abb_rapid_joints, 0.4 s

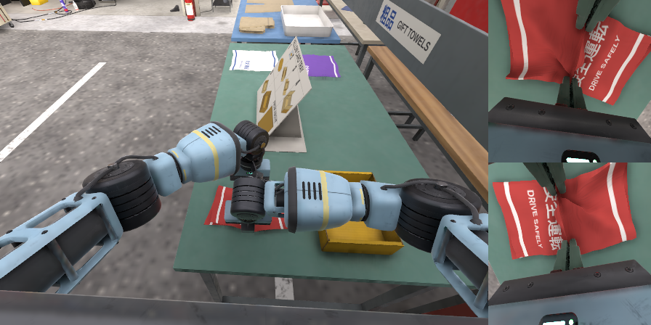R joints 81 12 -95 95 49 -81 88, 434 7 817, 25 1 -97, 1 -100 0, 3. L joints 82 -2 -79 47 -110 86 48, 532 6 817, -14 -1 -99, -1 100 -1, 3. Torso joints 476. Base. Camera 142 4 1395, 67 3 -75, 5 -100 0
T_ROB_R: MoveAbsJ [81.3,12.4,-95.0,95.5,49.3,-81.4,87.5], vmax, fine, tool0;
T_ROB_R: g_MoveTo 2.9;
T_ROB_L: MoveAbsJ [82.2,-1.5,-79.4,46.8,-109.5,86.1,47.6], vmax, fine, tool0;
T_ROB_L: g_MoveTo 3.0;
Set_torso [476.4];
Set_base [0.0,0.0,0.0];

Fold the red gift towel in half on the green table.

T_ROB_R: MoveAbsJ [82.0,12.8,-94.3,96.9,50.1,-82.7,87.8], vmax, fine, tool0;
T_ROB_R: g_MoveTo 5.2;
T_ROB_L: MoveAbsJ [83.0,-0.8,-79.2,48.5,-109.3,87.1,48.5], vmax, fine, tool0;
T_ROB_L: g_MoveTo 0.0;
Set_base [-0.1,-0.1,0.0];
